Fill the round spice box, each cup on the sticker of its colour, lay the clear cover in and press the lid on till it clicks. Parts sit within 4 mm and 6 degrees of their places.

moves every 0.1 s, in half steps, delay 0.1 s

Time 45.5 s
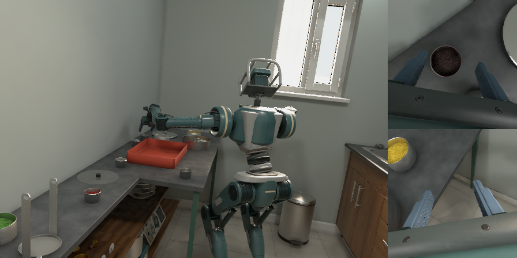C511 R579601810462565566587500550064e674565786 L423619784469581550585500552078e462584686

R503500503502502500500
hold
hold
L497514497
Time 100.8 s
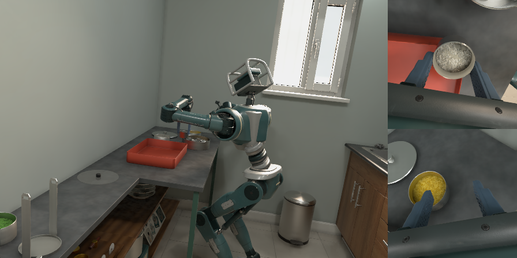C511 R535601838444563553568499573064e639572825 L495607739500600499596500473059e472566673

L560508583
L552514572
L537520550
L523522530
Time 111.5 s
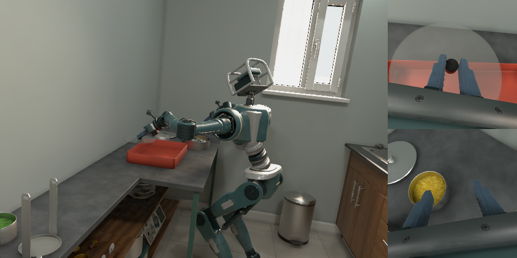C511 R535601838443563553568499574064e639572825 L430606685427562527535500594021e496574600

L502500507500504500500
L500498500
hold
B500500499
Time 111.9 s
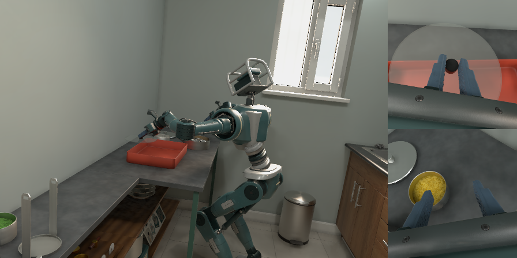C511 R535601838443563553568499574064e639572825 L430606686427562529537500593021e496575600

B501496493
B503488483
B505479472
B507473463
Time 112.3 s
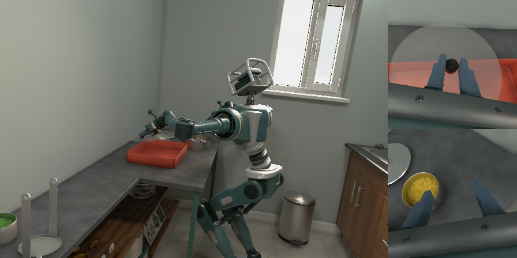C511 R541601843445563555570499571064e643572826 L431606694428562531540500592021e495575604

B507470458
L500500500 B507471459
B506474464
B505480472
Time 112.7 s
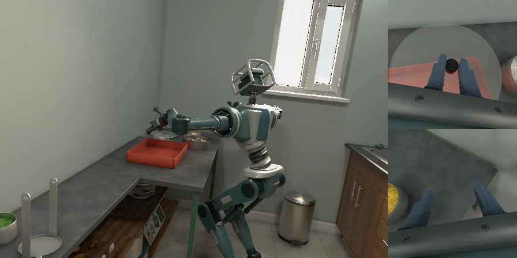C511 R566601861453563561579499561064e667572832 L437606729433562540551500586021e488575633

B503488482
hold
hold
hold
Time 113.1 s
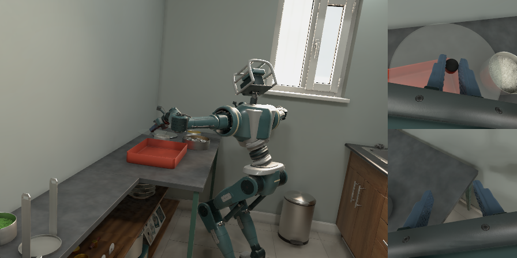C511 R572601865455563563581499559064e672572832 L440606737434562542554500584021e487575640

hold
hold
hold
L518500511500508500500
L538500522500516500500
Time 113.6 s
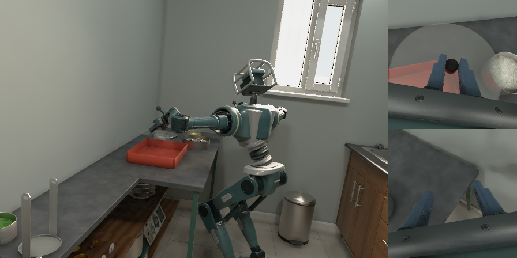C511 R572601865455563563581499559064e672572832 L440606737434562543555500584021e487575639

L559500535500524500500
L575500545500530500500
L590500553500536498500
L596500554500540498500
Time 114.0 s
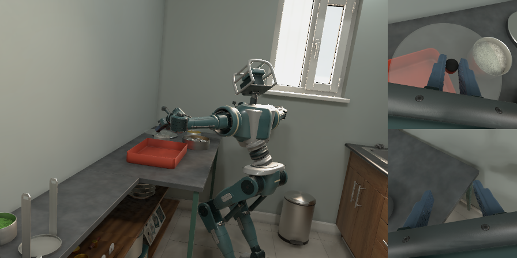C511 R572601865455563563581499559064e672572832 L451607743442562553567500574021e487575640

L596500554502540500500
L598500555502540500500
L598500555500540498500
L596500554500538498500
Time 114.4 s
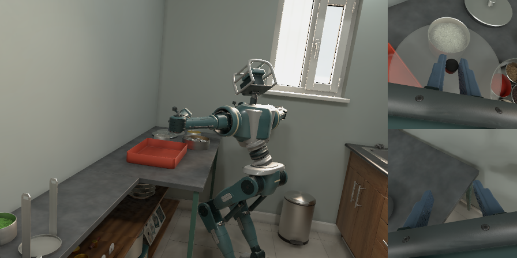C511 R572601865455563563581499559064e672572832 L472607755460562567586500551021e484576644

L598502553500538500500e472506547
L597502550500540500500e475506554
L596502552500544500500e474510555
L595506550500544498500e476508558
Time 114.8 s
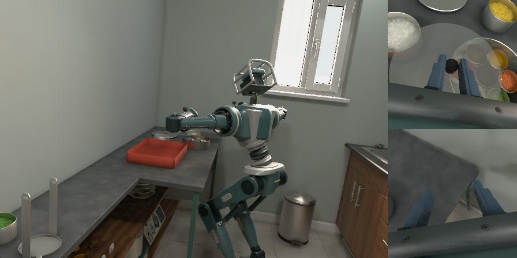C511 R572601865455563563581499559064e672572832 L496607768484562577598500520021e477579658

L583510541502538499500
L564514532502526500500
L542518521500514500500
L525522514
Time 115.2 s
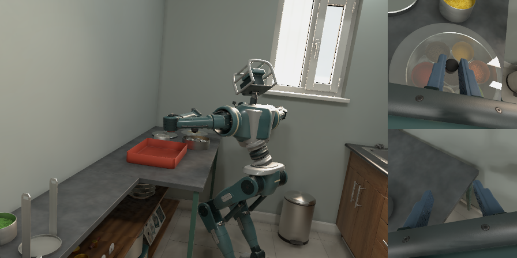C511 R572601865455563563581499559064e672572832 L512610776503562578600500496021e474582668

L511514507
L504504501
hold
hold
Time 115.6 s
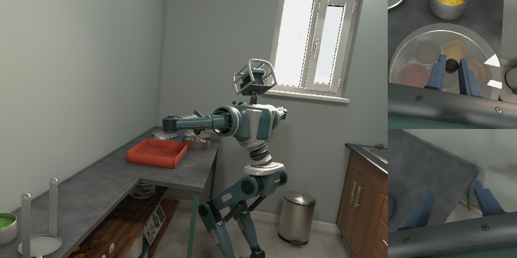C511 R572601865455563563581499559064e672572832 L514613778504562578600500495021e474583670

L496508499
L492518498
L494528499
L498532500
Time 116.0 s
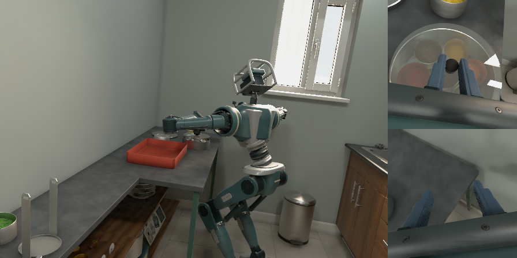C511 R572601865455563563581499559064e672572832 L513615777504562578600500495021e475584669

L500532500
L500526500
L500520500
L500516500
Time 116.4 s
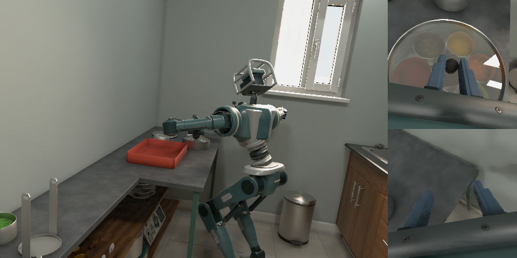C511 R572601865455563563581499559064e672572832 L513621777504562578600500495021e475587669

L500510498
hold
hold
hold
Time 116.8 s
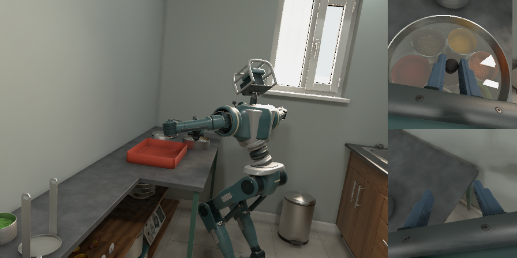C511 R572601865455563563581499559064e672572832 L513623777504562578600500495021e475588668

L500502500498500500514
hold
hold
hold
hold
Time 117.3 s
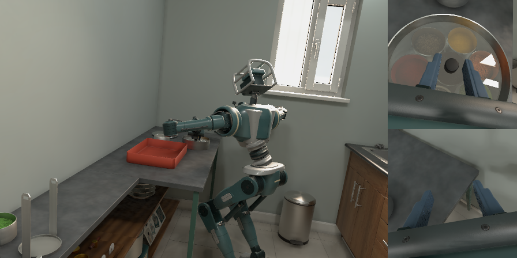C511 R572601865455563563581499559064e672572832 L513623777504563578600500495035e475588668

hold
L500482500
L500464502
L494454507500498500500e494476509
L484452517500494500506e492474517
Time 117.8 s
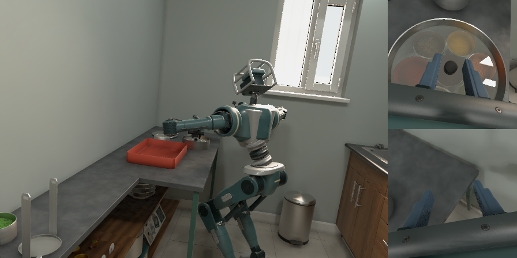C511 R572601865455563563581499559064e672572832 L513618777504563578600500495035e475585669

L460464538500486500500e491484531
L440480560500480500512e492496551
L429492573500476500500e492504560
L424496576502476500506e495504563
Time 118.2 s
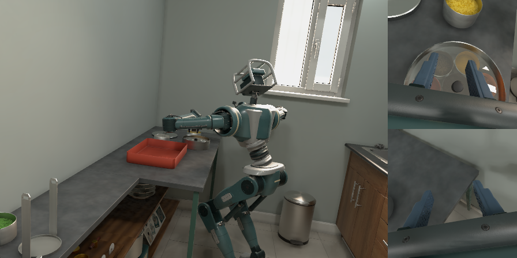C511 R572601865455563563581499559064e672572832 L504612787495563578600500506047e473583679

L421500578502476500500e497502563
L421502578500476500500
L422500576500476500500
L422500574500476502500
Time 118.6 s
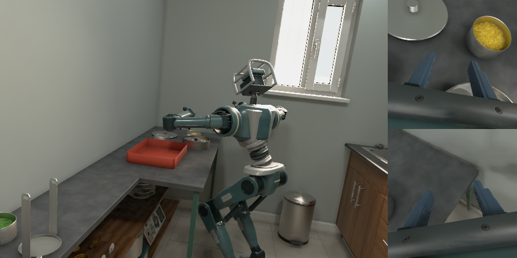C511 R572601865455563563581499559064e672572832 L489611802484562576598499522053e473584690

L422500576501476502500
L422502576501476502500
L422508574500472500500e520496579
L427514571500470500500
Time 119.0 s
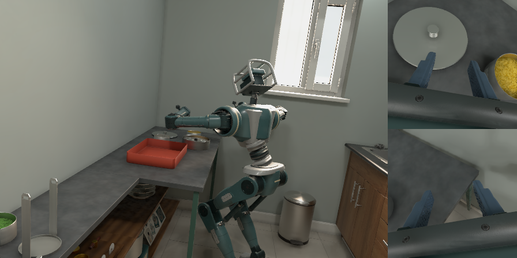C511 R572601865455563563581499559064e672572832 L473611818470562572592499538053e475585705

L438524559501478502500
L452534546501488502500
L469538527
L486536515500498500500
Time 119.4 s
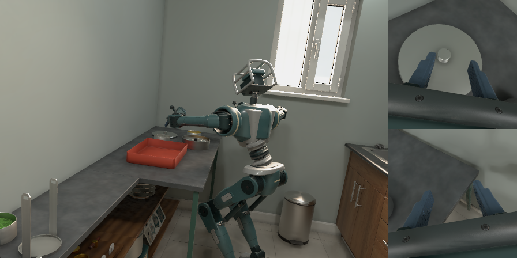C511 R572601865455563563581499559064e672572832 L460616831459562567585499552053e481585719

L495522505
hold
hold
L491512504
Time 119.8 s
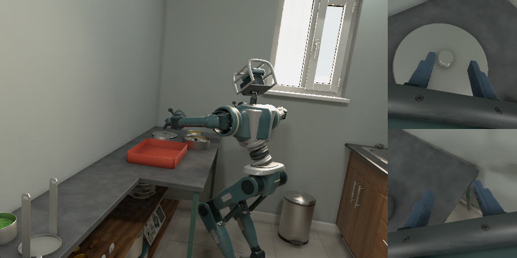C511 R572601865455563563581499559064e672572832 L458621833459562566585499553053e482588721

L482522508500500502500
L479532511
L478536513500500502493
L484534515
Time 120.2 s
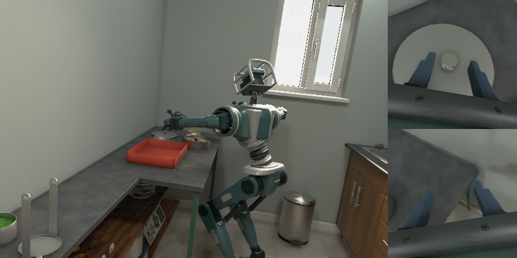C511 R572601865455563563581499559064e672572832 L455625834458562566585500553053e483589723

L491526510500500500466
L497516505
hold
hold
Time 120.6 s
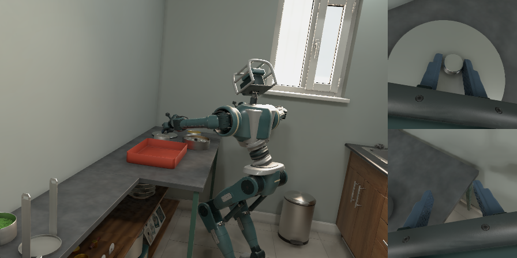C511 R572601865455563563581499559064e672572832 L452630837458562566585500553030e486591726

hold
L500482500
L500460500
L507432498502506500500
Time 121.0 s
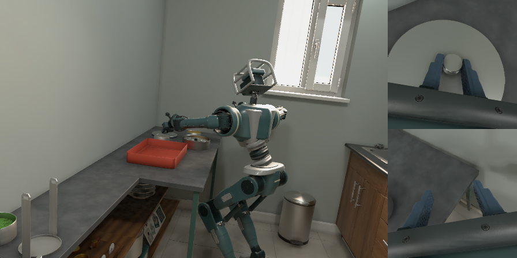C511 R572601865455563563581499559064e672572832 L452628837458562566585500553029e486591726

L515418487500512500500
L534418469500518500500
L553428449500522500500e463466433
L570454433500520500500
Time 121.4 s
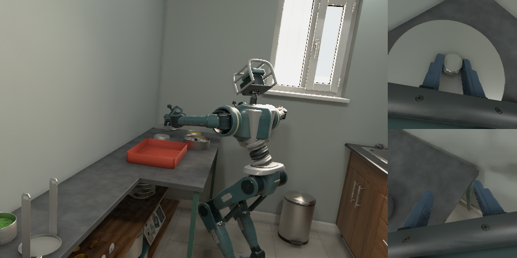C511 R572601865455563563581499559064e672572832 L459610830466562571590500543029e479583717

L578474424500520498500
L582490423500518498500
L583498421500518498500
L583502419500518500500
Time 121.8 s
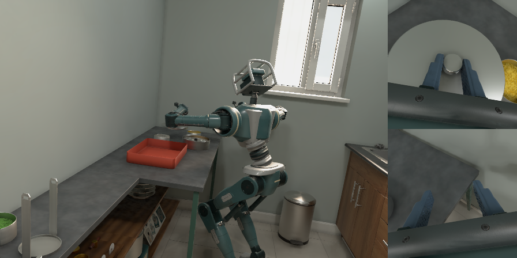C511 R572601865455563563581499559064e672572832 L476607814476562575595500530029e474583700

L583500419500520500500e492498430
L585500420500522498500e495492429
L585502420499524498500
L585504420499526498500
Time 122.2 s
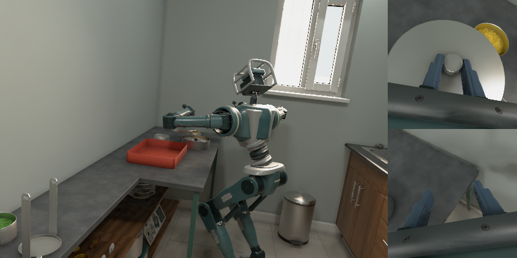C511 R572601865455563563581499559064e672572832 L494607796488562578599500515029e472582685

L585504422500526498500
L577508428500524500500
L567516436500520500500
L548524456500512498500e507502465
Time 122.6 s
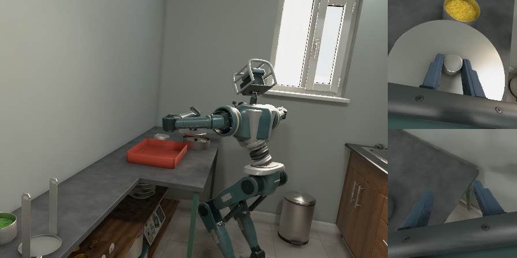C511 R572601865455563563581499559064e672572832 L510609781501562578600501498029e474583672

L527526476
L511516490
L505506495
hold
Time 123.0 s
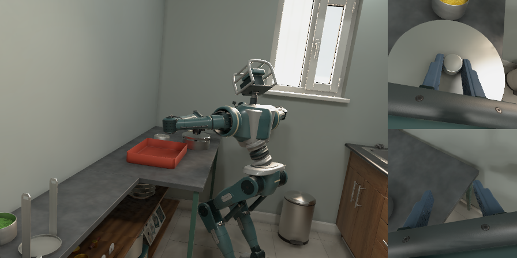C511 R572601865455563563581499559064e672572832 L514613777503562578600500496029e474583669

hold
hold
hold
L498500501
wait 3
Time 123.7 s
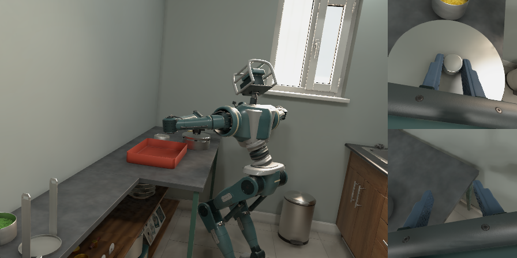C511 R572601865455563563581499559064e672572832 L513613777504562578600500496029e474584670

L500506498
L501514496
L501516496
L500516498
L502516500
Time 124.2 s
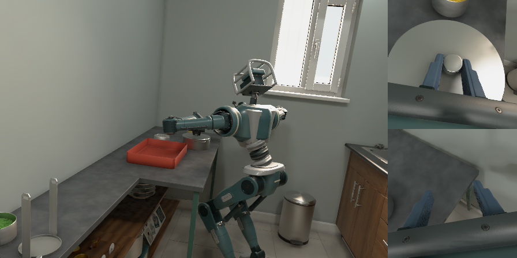C511 R572601865455563563581499559064e672572832 L513615777503562578600500496029e475585669

L502514500
L500508500
L500502500
L500502500
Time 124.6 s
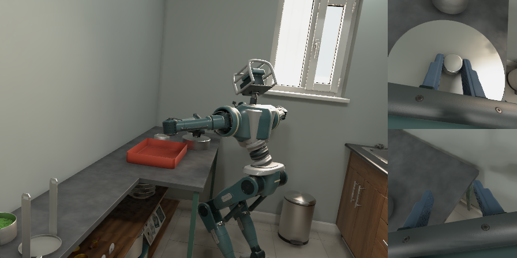C511 R572601865455563563581499559064e672572832 L514618777503562578600500496029e475586669

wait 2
L500508500
L500516500
L500522500
L500530500
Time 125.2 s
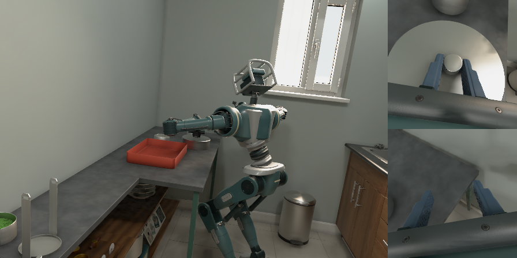C511 R572601865455563563581499559064e672572832 L514618777503560580600501496029e475587668

L500536500
L500536500
L500536500
hold
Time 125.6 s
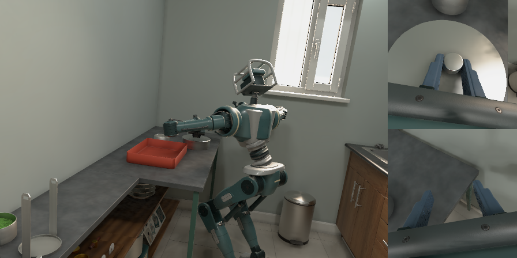C511 R572601864455563563581499559064e672572832 L514619777503559581600501496029e475588667

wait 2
L500526500
L500514502
L500504502
L500496502
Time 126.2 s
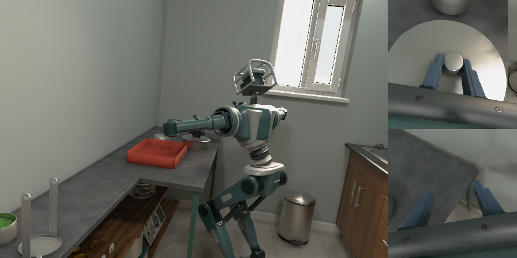C511 R572601865455563563581499559064e672572832 L514619777503561580600501496029e475588668

L500494502
hold
hold
hold
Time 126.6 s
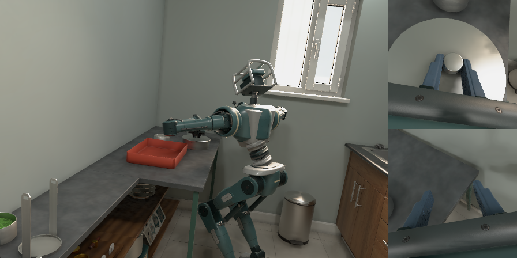C511 R572601865455563563581499559064e672572832 L513619777503563578600500496029e475587669

L500498500
L500500500502502500513
L502502500
hold
hold
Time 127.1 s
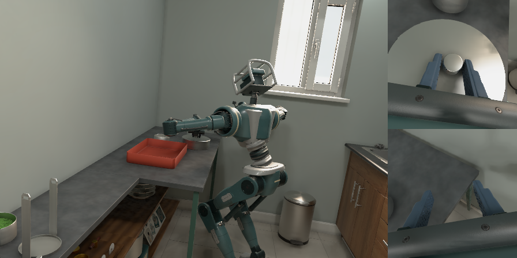C511 R572601865455563563581499559064e672572832 L513619777503562578600501495038e475587669

hold
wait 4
L500504498
hold
hold
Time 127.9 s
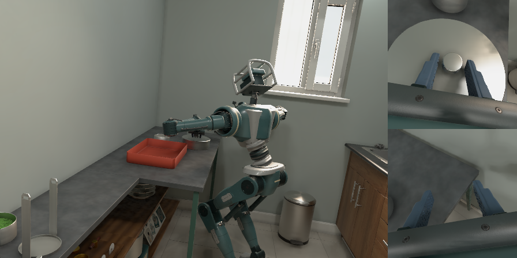C511 R572601865455563563581499559064e672572832 L514619777504562579600501495042e475587669

hold
L500486502
L496468499498498500506e495476503
L481460493498492500500
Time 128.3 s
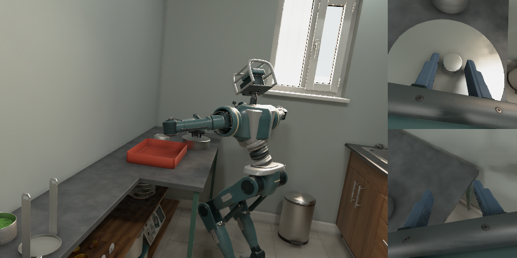C511 R572601865455563563581499559064e672572832 L513616777503562578600500496042e475585669

L461464484498482500519
L432474473500470500500
L410480462500460500518
L401484458498456500500
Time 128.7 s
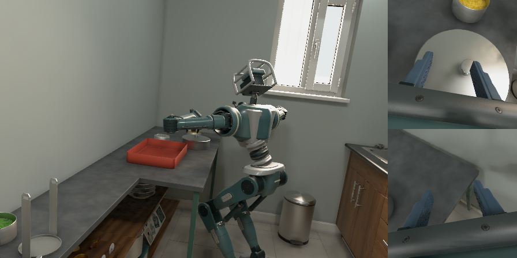C511 R572601865455563563581499559064e672572832 L500610771487562577599500516070e476581661

L398484455498454500511
L396484454498454500500
L396484452498454500500
L398484453498454500500e511484472
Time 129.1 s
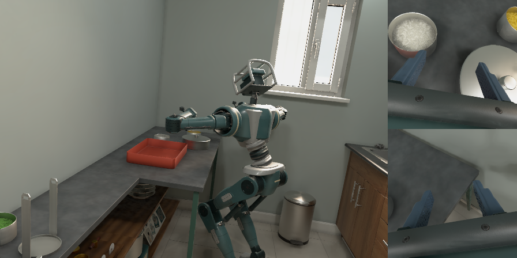C511 R572601865455563563581499559064e672572832 L478606762463564568588499548081e480578652

L398484453498454501500e508486483
L406486455498458501500e505488487
L416488457498462500500e504492491
L436488468500470500500e501496496
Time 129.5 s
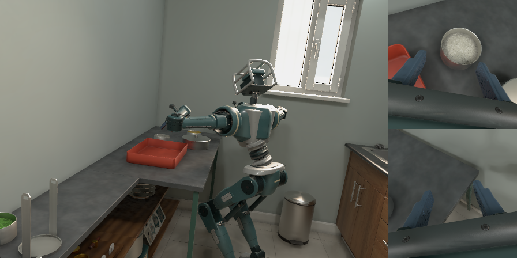C511 R572601865455563563581499559064e672572832 L460604753446564554571500571081e481576649

L458492479500480502500e500500500
L480496491500490502500e499502506
hold
L500500500
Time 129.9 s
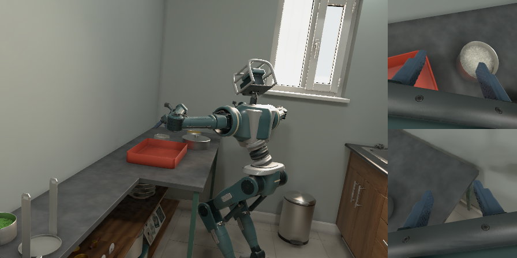C511 R572601865455563563581499559064e672572832 L452602749439564547561500579081e481576649

hold
hold
hold
hold
hold
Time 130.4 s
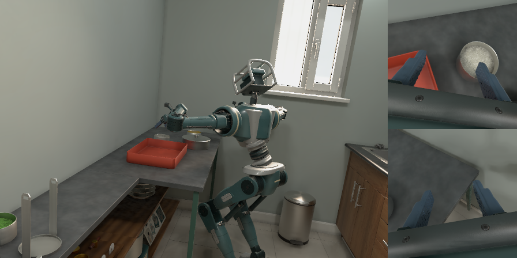C511 R572601865455563563581499559064e672572832 L452602749439564547561500579081e481576649

hold
hold
hold
hold
